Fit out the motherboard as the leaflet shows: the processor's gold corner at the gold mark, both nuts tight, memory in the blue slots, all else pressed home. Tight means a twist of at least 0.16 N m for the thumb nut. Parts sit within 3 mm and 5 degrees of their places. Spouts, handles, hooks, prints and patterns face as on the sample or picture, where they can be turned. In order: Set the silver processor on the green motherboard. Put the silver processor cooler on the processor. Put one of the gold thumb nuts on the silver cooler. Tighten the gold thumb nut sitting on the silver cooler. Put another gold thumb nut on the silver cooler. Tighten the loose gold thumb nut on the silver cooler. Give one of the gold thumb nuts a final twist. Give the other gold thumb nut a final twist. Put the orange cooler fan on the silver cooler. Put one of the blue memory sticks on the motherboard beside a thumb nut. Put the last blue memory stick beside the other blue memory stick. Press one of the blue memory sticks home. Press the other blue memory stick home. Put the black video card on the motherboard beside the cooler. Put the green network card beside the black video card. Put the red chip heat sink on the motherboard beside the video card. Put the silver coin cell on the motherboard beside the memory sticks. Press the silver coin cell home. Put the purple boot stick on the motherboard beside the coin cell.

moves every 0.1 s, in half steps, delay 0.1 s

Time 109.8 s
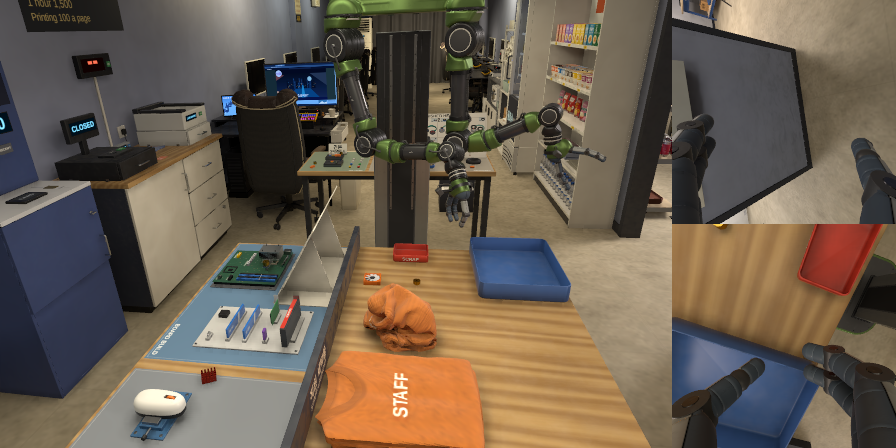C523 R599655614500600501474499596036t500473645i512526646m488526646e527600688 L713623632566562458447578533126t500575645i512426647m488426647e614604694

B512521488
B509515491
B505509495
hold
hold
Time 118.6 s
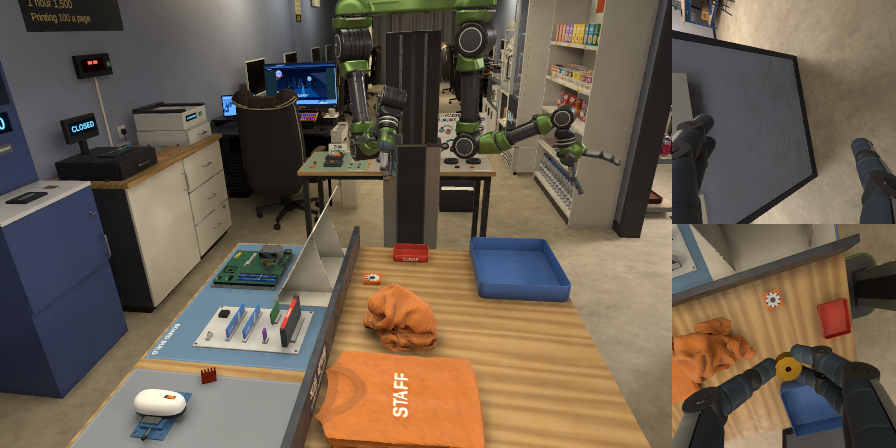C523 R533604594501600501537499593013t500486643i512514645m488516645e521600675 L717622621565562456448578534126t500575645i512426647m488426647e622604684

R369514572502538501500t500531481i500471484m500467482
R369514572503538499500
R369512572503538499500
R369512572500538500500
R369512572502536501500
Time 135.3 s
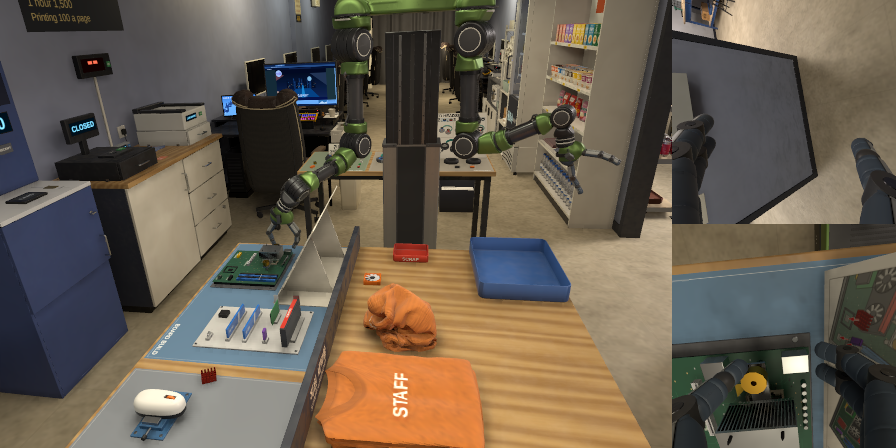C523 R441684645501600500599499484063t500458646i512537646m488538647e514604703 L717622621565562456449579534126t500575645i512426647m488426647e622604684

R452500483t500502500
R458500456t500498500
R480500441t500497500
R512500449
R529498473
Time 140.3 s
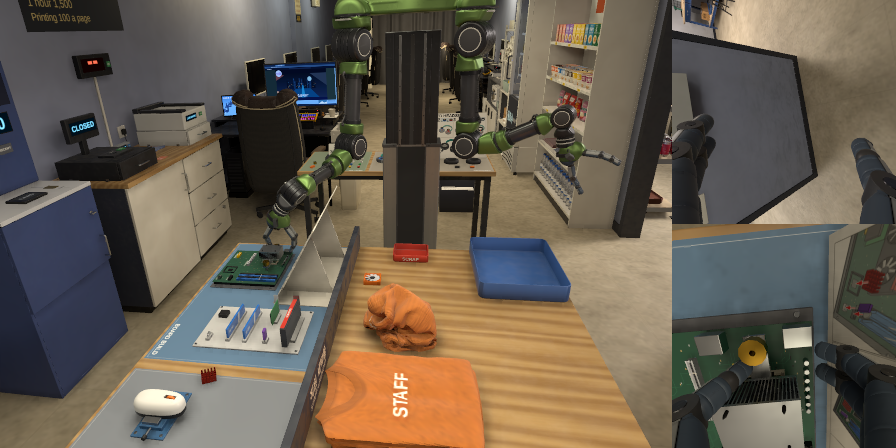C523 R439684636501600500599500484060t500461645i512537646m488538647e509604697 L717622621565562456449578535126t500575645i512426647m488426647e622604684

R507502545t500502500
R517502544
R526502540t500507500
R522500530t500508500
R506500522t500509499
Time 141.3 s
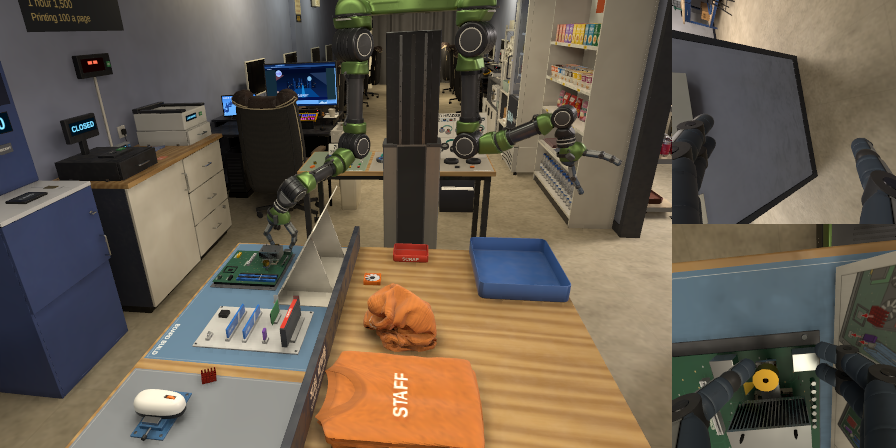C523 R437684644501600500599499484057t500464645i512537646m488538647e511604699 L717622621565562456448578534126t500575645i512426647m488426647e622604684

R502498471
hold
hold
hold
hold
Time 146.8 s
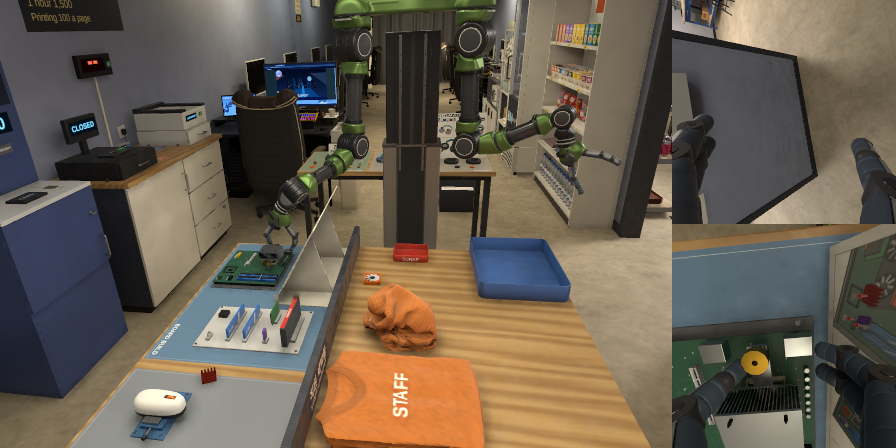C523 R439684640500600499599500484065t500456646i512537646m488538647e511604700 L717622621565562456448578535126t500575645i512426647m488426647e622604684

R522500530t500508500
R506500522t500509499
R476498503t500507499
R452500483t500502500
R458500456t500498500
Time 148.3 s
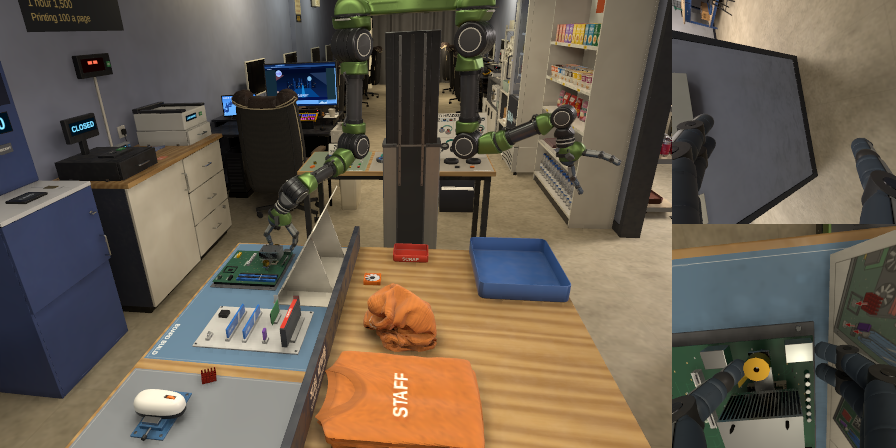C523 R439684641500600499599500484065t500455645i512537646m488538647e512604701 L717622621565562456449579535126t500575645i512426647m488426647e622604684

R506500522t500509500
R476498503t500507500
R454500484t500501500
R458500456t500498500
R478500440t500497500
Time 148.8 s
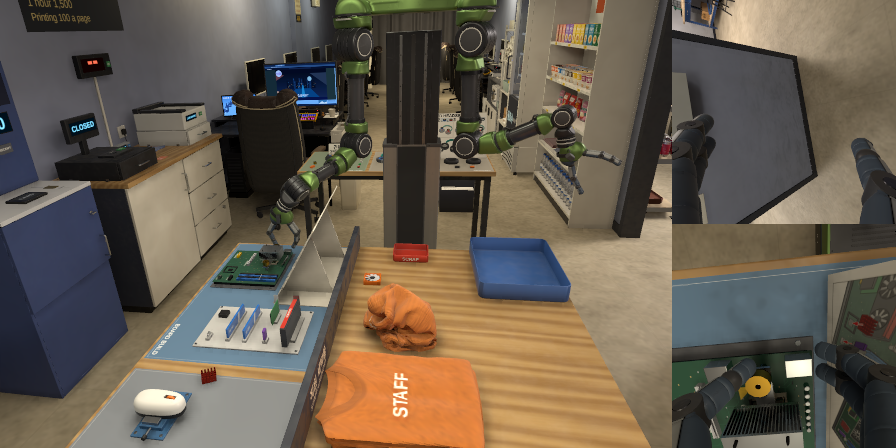C523 R439684645500600499599500483057t500464646i512537646m488538647e513604702 L717622621565562456448578534126t500575645i512426647m488426647e622604684

R496500450
R502498471
Rt500499500
hold
hold
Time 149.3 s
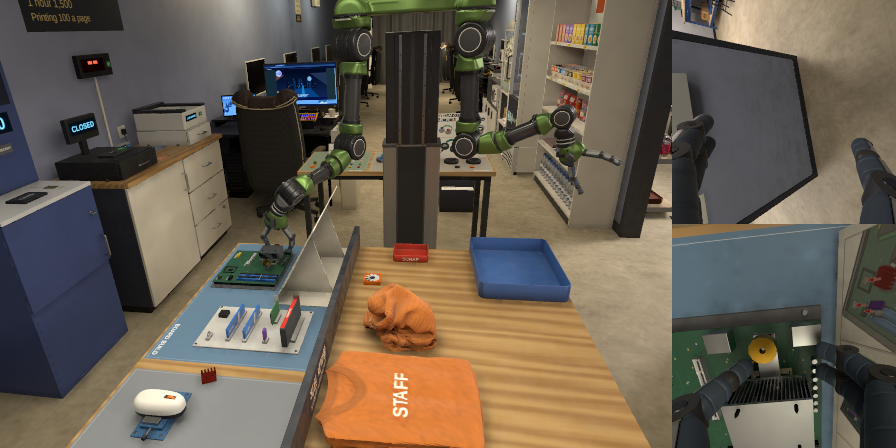C523 R436684636500600500599500483059t500461646i512537646m488538647e508604696 L717622621565562456448578535126t500575645i512426647m488426647e622604684

hold
R496500507t500509500i500492500m500492500
R491500513t500512500i500488500m500488500
R487498520t500512500i500488500m500488500
R486498522t500501500i500499500m500499500
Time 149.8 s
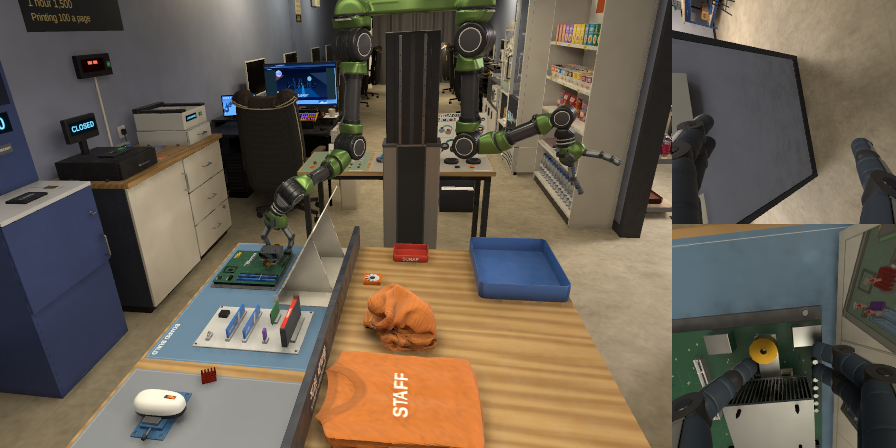C523 R435684637500600500599500483047t500468646i512532646m488532647e508604696 L717622621565562456448578535126t500575645i512426647m488426647e622604684

R487498520t500513496i500491498m500490498
R487498520t500528488i500479493m500478493
R489498517t500540478i500467487m500467487
R494500515500496500500i500475489
R499498513500474500500t500528485i500477491m500488495
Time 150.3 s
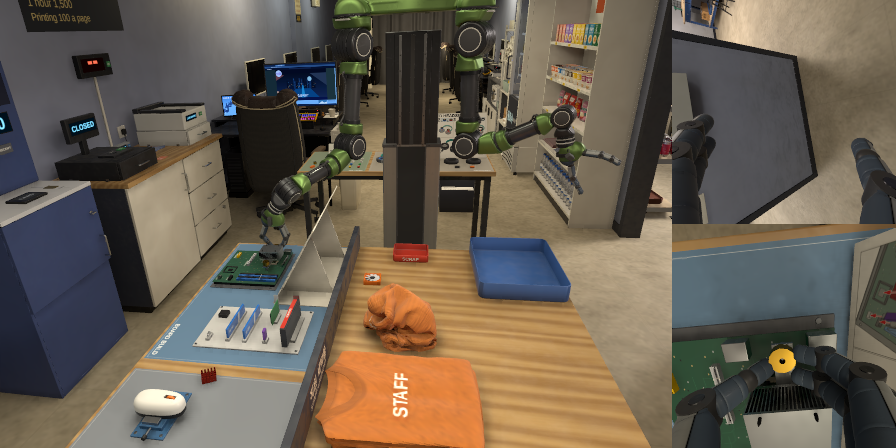C523 R432684640500600499599500483012t500484642i512517644m488508641e508604696 L717622621565562456449578534126t500575645i512426647m488426647e622604684

R505498512500450500500t500520491m500505504
R506498510502438501500t500528483i500465483m500503504
R506498510501440503500t500530481i500462480m500500502
R506500510t500533478i500459478m500497500
R506500510502484501500m500497500
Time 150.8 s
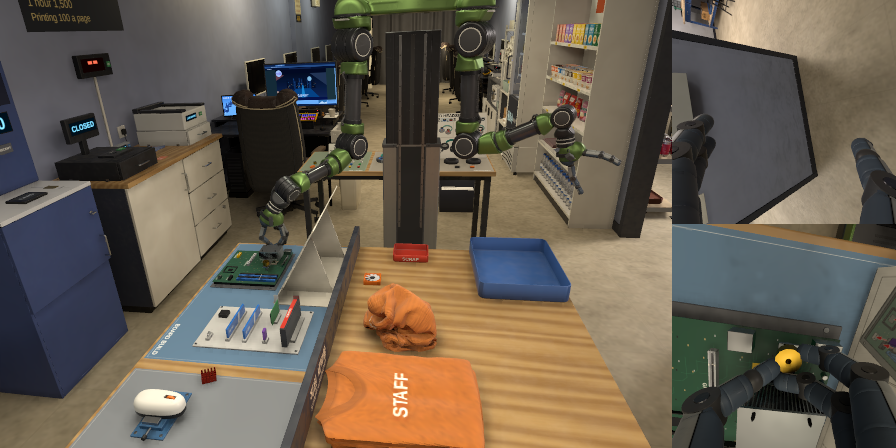C523 R431684640501600499599499512004t500488641i512520645m488497637e510604699 L717622621565562456448578534126t500575645i512426647m488426647e622604684

R505500512500520500500i500459477
R505500512500550500500m500499501
R507500513500574500500
R507500513503586499500
R507500513503592499500
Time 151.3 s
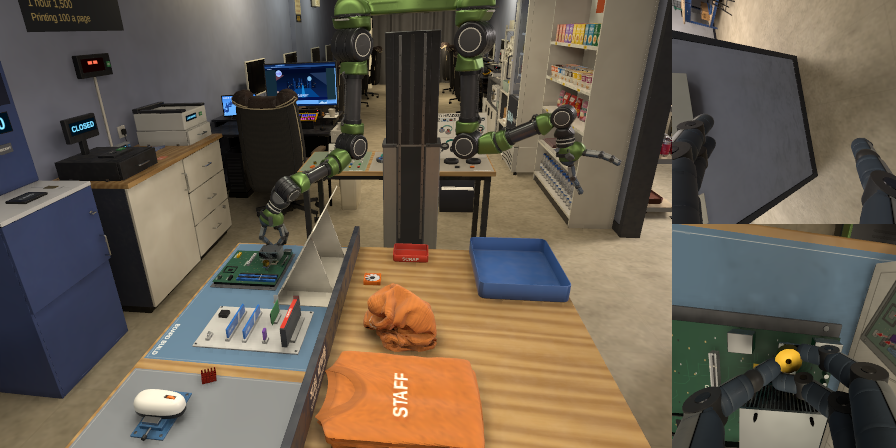C523 R431684640501600499600499499003t500488641i512520645m488496638e509604698 L717622621565562456449578535126t500575645i512426647m488426647e622604684

R508500514503588499500i500458476m500501501
R509500512504566502500
hold
Rt500532479m500502502
hold
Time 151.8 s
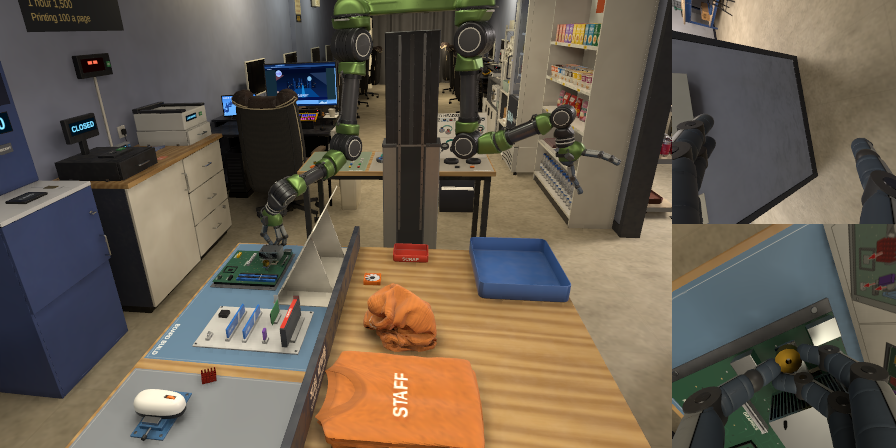C523 R431684641500600499586499450003t500488641i512520645m488496638e504603692 L716622621565562456449579535126t500575645i512426647m488426647e622604684

hold
hold
R511500509501498498500t500517491i500477490m500502501
R511500509501496498500t500500499i500499500m500500499
R511500509500490500500t500499500i500501500m500502500
R510500508502482501500t500498500i500502500m500504501
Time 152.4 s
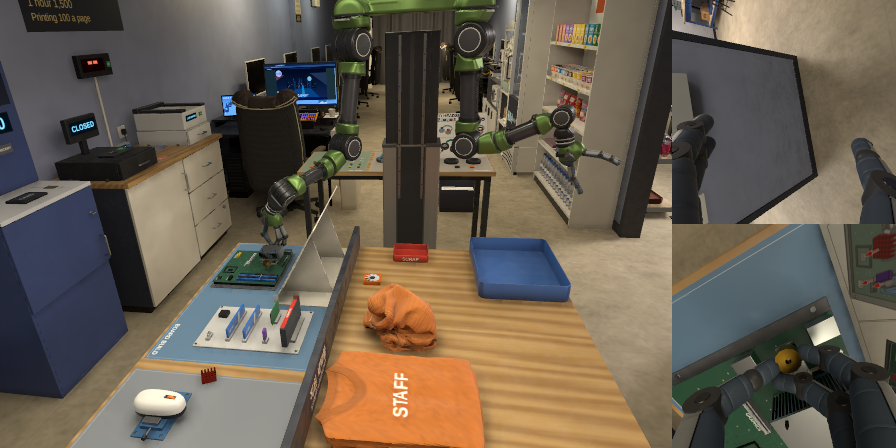C523 R431684641500600499586499449004t500487642i512521645m488495637e504603692 L716622621565562456449579535126t500575645i512426647m488426647e622604684

R509502505502462501500i500502500
R509502505502440501500i500502500
R507500504500426500500i500501500m500506503
R507500504500424500500t500493503i500498501m500521511
R506500506500442500500i500490501m500520511
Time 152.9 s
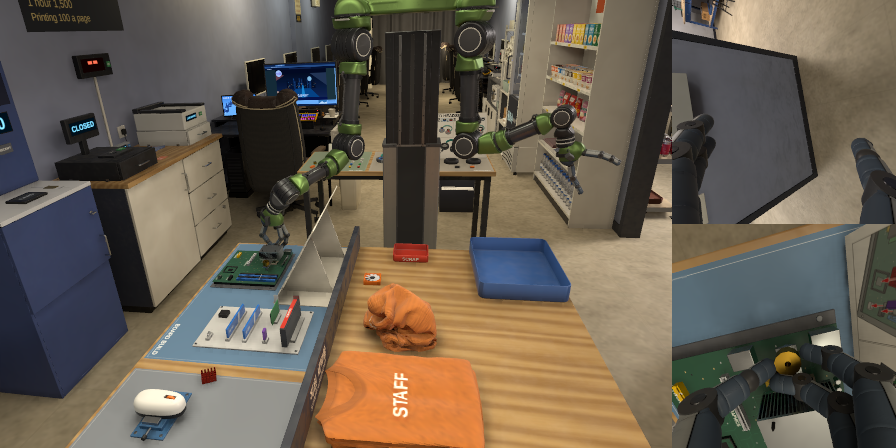C523 R431684641500600499597500475008t500484642i512523646m488493635e507604696 L717622621565562456449579534126t500575645i512426647m488426647e622604684

R507500504500464500500t500511497i500489497m500509507
Rt500530485i500477490m500494499
R508504507500498500500t500539474i500467482m500486492
R505502507500520500500t500532478i500470485m500488493
R506502506501540498500t500532480m500489494
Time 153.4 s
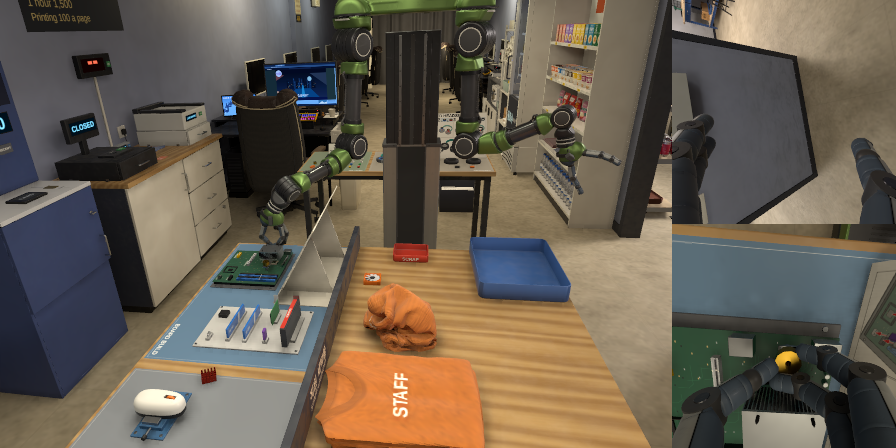C523 R431684641500600499600500500002t500487642i512519646m488492637e509604698 L717622621565562456449578535126t500575645i512426647m488426647e622604684

R509500505501554498500t500529483i500471486m500492496
R509500505500562500500t500527484i500472487m500494497
R510500503502566501500t500526486i500473488
R510500503502564501500t500525487i500475489m500496498
R508500502502548501500t500524487m500497498
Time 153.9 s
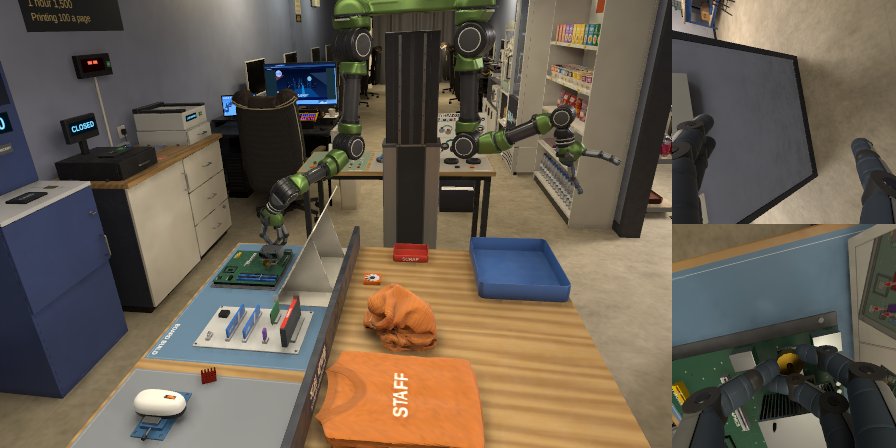C523 R431684642500600499594499467000t500488641i512519645m488489636e506604695 L716622621565562456449579534126t500575645i512426647m488426647e622604684

Rt500523488i500477490m500498499
Rt500521489i500478491m500499499
Rt500520490i500479492m500499500
Ri500480492m500500501
Rt500519491m500501501
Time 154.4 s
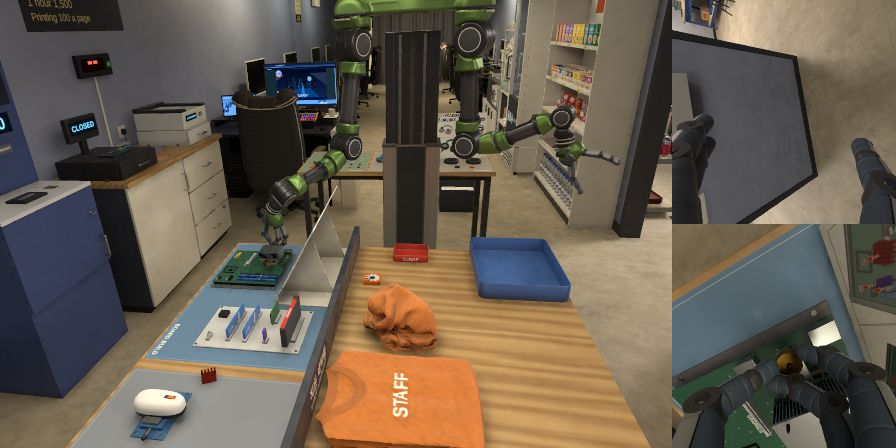C523 R431684642500600500585500448000t500487642i512519646m488489637e504603692 L717622621565562456449579534126t500575645i512426647m488426647e622604684

R507500499500498500500t500510496i500490497
R507500499500494500500t500500499i500499500m500500499
R507500499500490500500t500499500i500501500m500502500
R506500501500484500500t500498500i500503500m500504501
R506500501500482500500t500498500i500504500m500506501
R506500501498480499500t500497500i500504500
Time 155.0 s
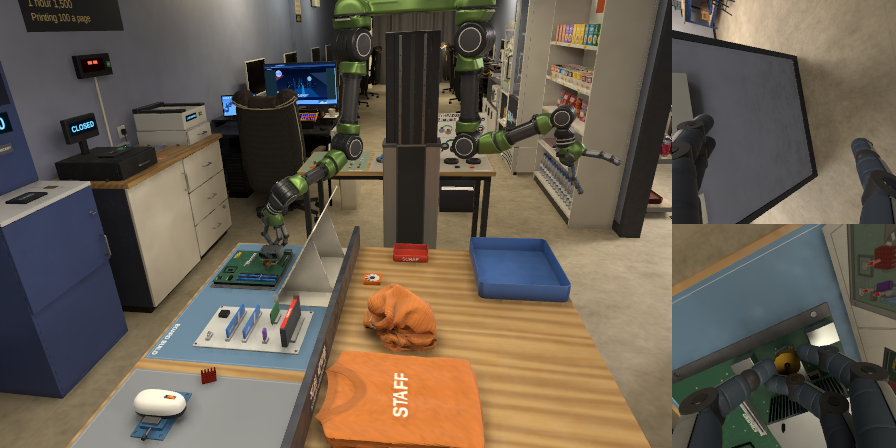C523 R431684642500600500588500453004t500484642i512521646m488489636e505604693 L717622621565562456448578534126t500575645i512426647m488426647e622604684

R504492502498482499500i500501500m500507503
R504482502t500497501i500498500m500514506
R503458499t500495502i500499500m500531509
R503432495500494500500t500495502i500501500m500538509
R498424478500488500500t500496502m500525506
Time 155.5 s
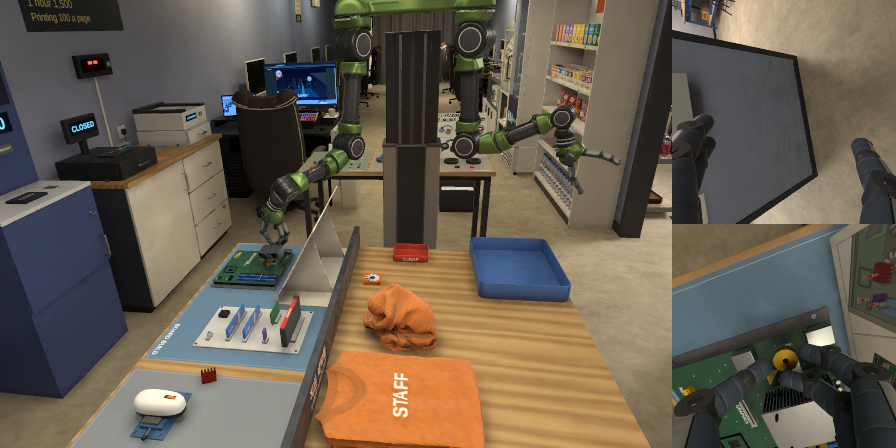C523 R432680641500600499592499462020t500479644i512522646m488509642e507604695 L717622621565562456448578534126t500575645i512426647m488426647e622604684

R493434455500474500500i500501501m500509503
R488454431500462500500t500498501m500499501
R485468419500456500500
R484474413500454500500
R487478413500452500500
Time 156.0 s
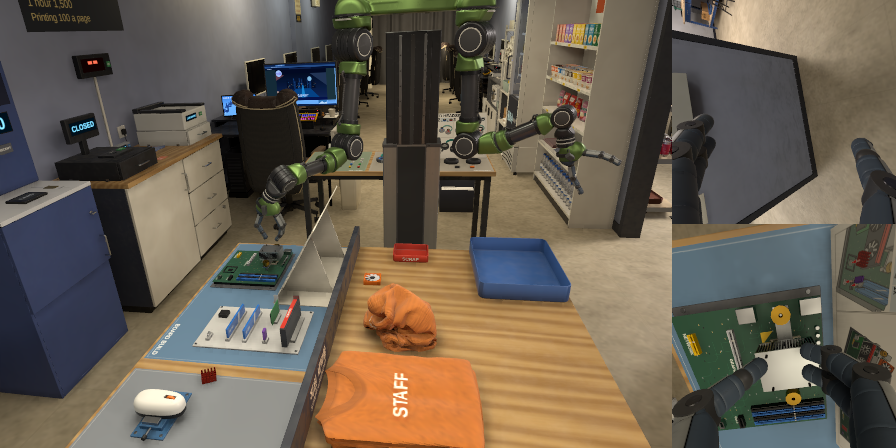C523 R430670630500600500598500481032t500475645i512524647m488524647e505603692 L717622621565562456448578534126t500575645i512426647m488426647e622604684

R486484414500452500500
R486496414500452500500
R486520422500458500500
R489548437497466501500
R494564458497476501500
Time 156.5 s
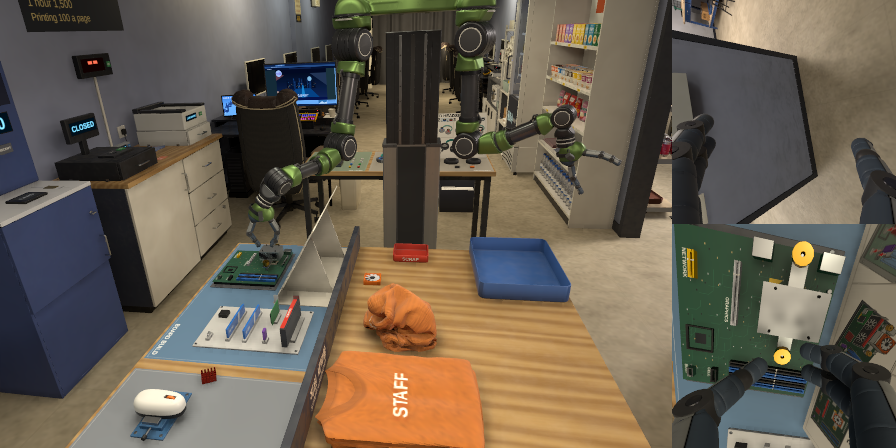C523 R427668614500600501599499511031t500475645i512524647m488524647e498601683 L717622621565562456448578534126t500575645i512426647m488426647e622604684

R498560478
R499542493
hold
hold
R501502503500500500500
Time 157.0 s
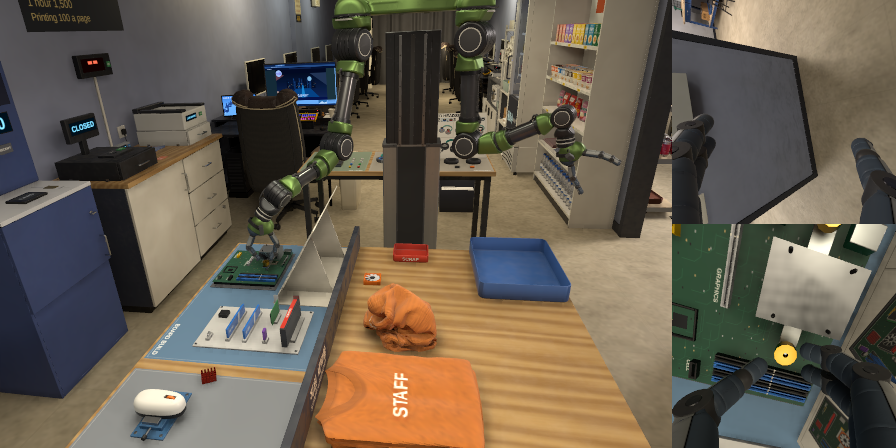C523 R427679609500600500598500522031t500475645i512524647m488524647e495599678 L717622621565562456448578534126t500575645i512426647m488426647e622604684

hold
hold
R499508502
R499518502500502500500
R499528502
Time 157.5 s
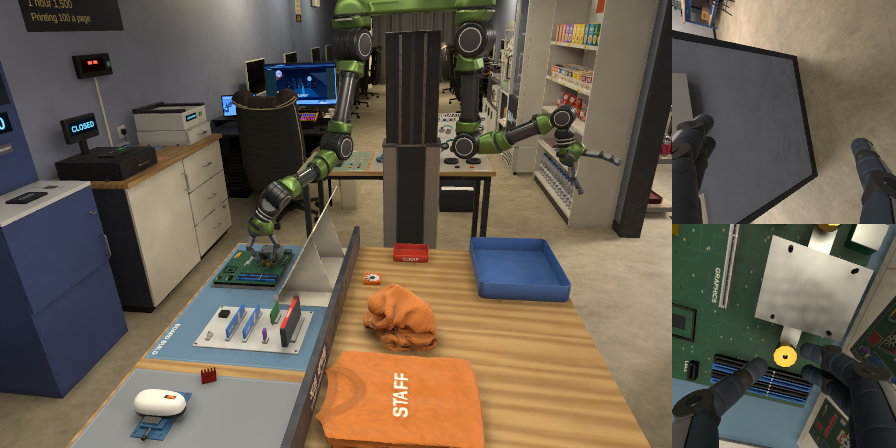C523 R427680609500600500598500522031t500475645i512524647m488524647e495599678 L717622621565562456448578534126t500575645i512426647m488426647e622604684

R499528502t500504500i500495500m500496500
R500522500t500510500i500494500m500490500
R501512503500498500500t500505500i500494500m500495500
R501504503500500500500t500505500i500494500m500495500
R501500503500506500500t500506498i500495498m500495498
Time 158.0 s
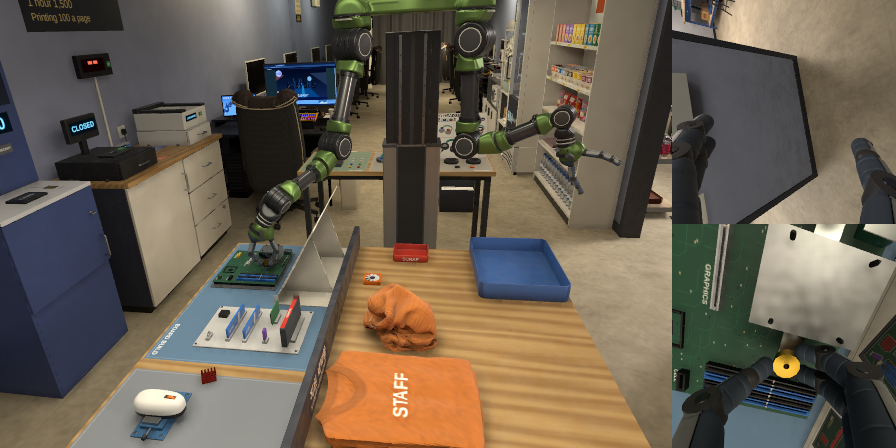C523 R426684609500600500598500521019t500482645i512519647m488517647e493599676 L717622621565562456448578534126t500575645i512426647m488426647e622604684

R501498503500530500500t500520491i500484494m500484494
R501500503500554500500t500531482i500475488m500475488
R501498503500574500500t500531481m500475488
R501498503502586501500t500530483
R503496504502590501500i500476488m500477489
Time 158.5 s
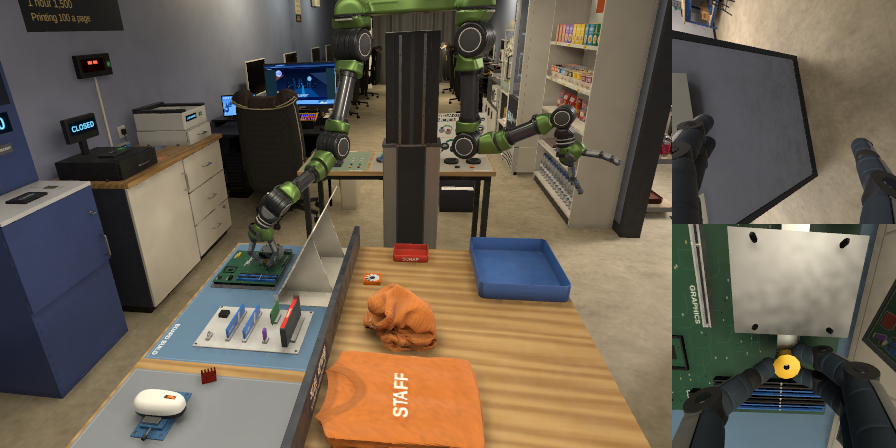C523 R426685609501600500600499492013t500485644i512516646m488514645e492597673 L717622621565562456449578535126t500575645i512426647m488426647e622604684

R503496504502588501500t500530483i500475488
R503496504501564503500
hold
hold
hold
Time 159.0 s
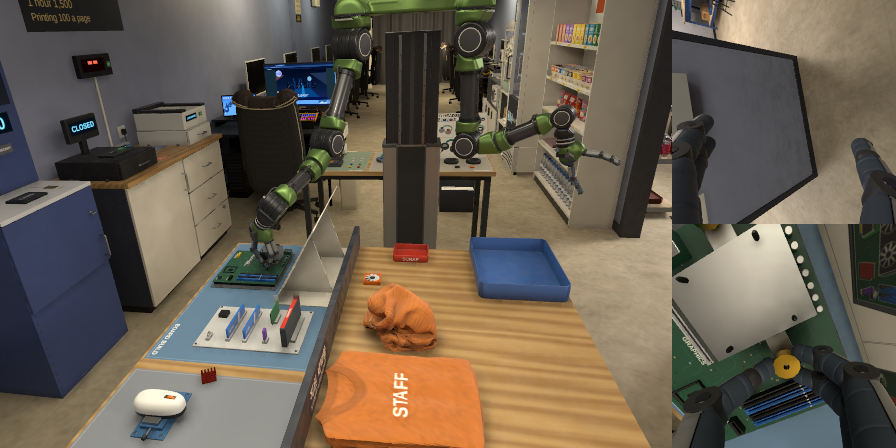C523 R426685609500600500586500450013t500485644i512516646m488514645e487592664 L717622621565562456449578535126t500575645i512426647m488426647e622604684

R501496503500502500500
hold
R502496501500500500500t500516493i500487495m500488495
R502496501500498500500t500499500i500499500m500499500
R502496501500494500500t500499500i500501500m500501500
R501498503500488500500t500498500i500503500m500502500
R501498503500466500500t500498500i500503500m500503500
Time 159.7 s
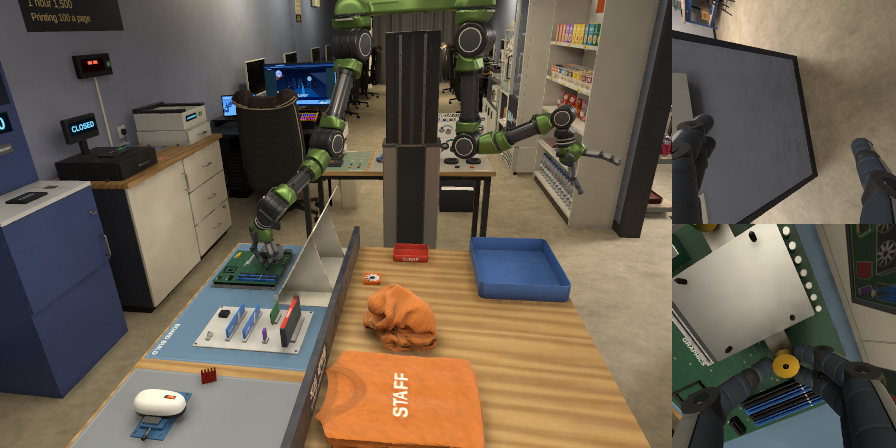C523 R426684609500600500586500449017t500482645i512517647m488515646e487592664 L717622621565562456448578534126t500575645i512426647m488426647e622604684

R501500503500432500500m500503500
R502500501500404500500
R502498501498388499500
R500496500497402501500t500503501i500495500m500497501
R499496502499434502500t500498501
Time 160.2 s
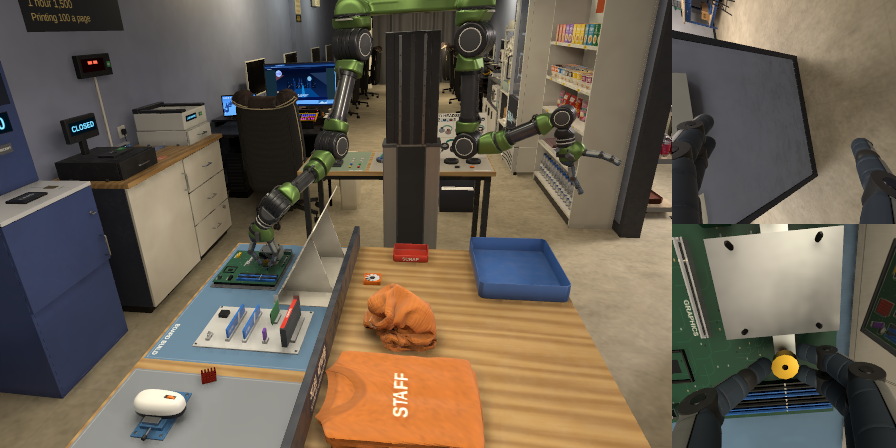C523 R427685609501600501600499492022t500480645i512520647m488519646e491597672 L717622621565562456448578534126t500575645i512426647m488426647e622604684

Ri500495500m500496500
R499498502499490502500t500506498i500496498m500496498
R499500502499514502500t500521491i500486494m500486494
R499500502500542500500t500532482i500476488m500477488
R499498502500566500500t500535478i500471485m500472485
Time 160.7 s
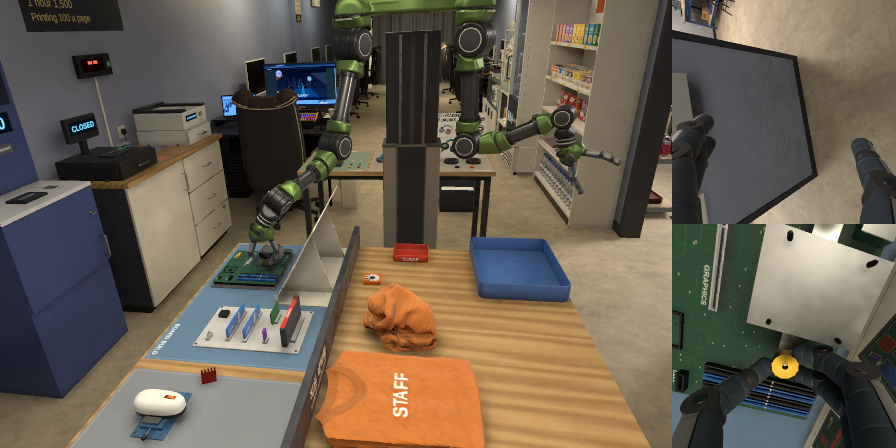C523 R427684609500600501598500519016t500483644i512516646m488515646e493598676 L717622621565562456448578535126t500575645i512426647m488426647e622604684

R501496503500582500500i500471485m500472485
R501496503499588502500t500535478i500469484m500470484
R502496505501592503500t500535477i500468483
R502496505501576503500
R503496504502550501500
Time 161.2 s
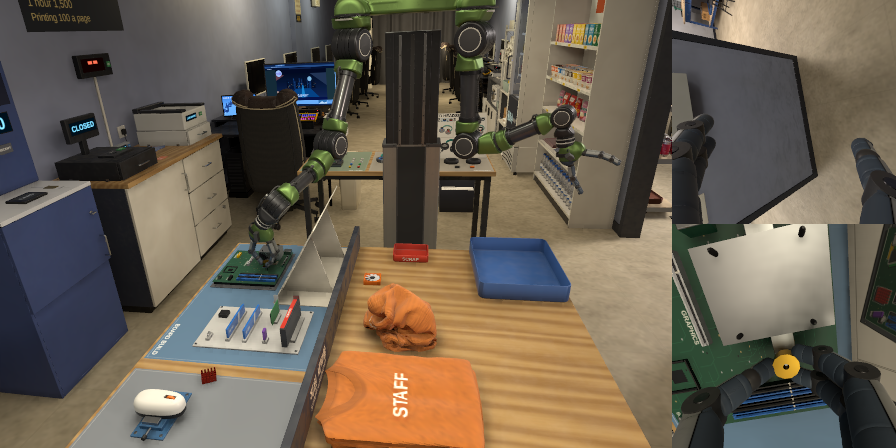C523 R426685609501600500595499468012t500485643i512515646m488513645e489595668 L717622621565562456449578535126t500575645i512426647m488426647e622604684

hold
hold
hold
hold
R503496504500498500500t500528485i500475489m500478490
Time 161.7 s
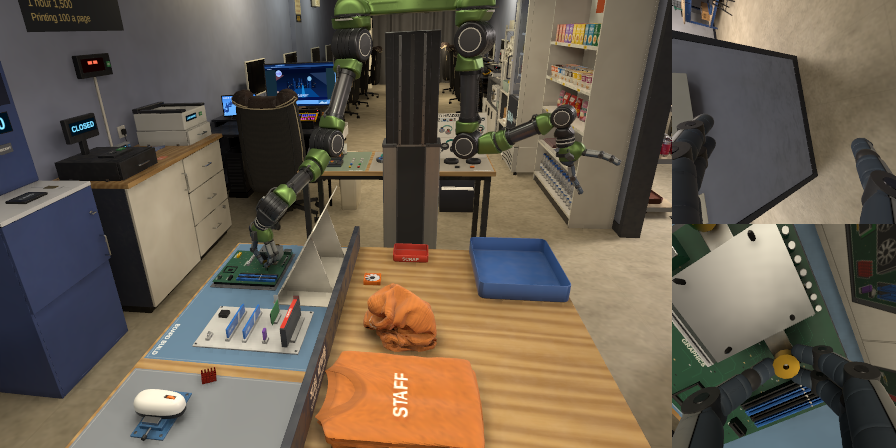C523 R426685609500600500585500448012t500485643i512515646m488513645e486592664 L717622621565562456449579534126t500575645i512426647m488426647e622604684

R503496504500496500500t500510496i500491497m500492497
R501496503500490500500t500499500i500501500m500501500
R501496503500480500500t500498500i500502500m500502500
R501498503500450500500t500498500i500503500m500502500
R502498501500416500500
